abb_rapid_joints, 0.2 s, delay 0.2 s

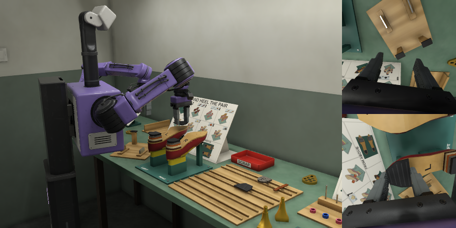R joints 121 10 68 89 -31 -92 -8, 465 27 201, 0 -1 -100, -97 -25 0, 48. L joints 154 71 41 133 -35 -107 96, 360 261 210, 0 0 -100, -14 99 0, 68. Torso joints 664. Base. Camera -201 -1442 621, 37 90 -23, 92 -39 -3
T_ROB_R: MoveAbsJ [121.3,10.2,67.9,89.0,-30.8,-92.2,-8.0], vmax, fine, tool0;
T_ROB_R: g_MoveTo 48.4;
T_ROB_L: MoveAbsJ [153.8,70.6,41.2,133.4,-34.6,-106.5,95.8], vmax, fine, tool0;
T_ROB_L: g_MoveTo 68.0;
Set_torso [663.8];
Set_base [0.0,0.0,0.0];

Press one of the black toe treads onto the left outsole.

T_ROB_R: MoveAbsJ [119.6,7.5,68.1,87.8,-32.6,-90.2,-8.2], vmax, fine, tool0;
T_ROB_R: g_MoveTo 38.6;
T_ROB_L: MoveAbsJ [153.8,70.8,41.2,133.5,-34.6,-106.6,95.7], vmax, fine, tool0;
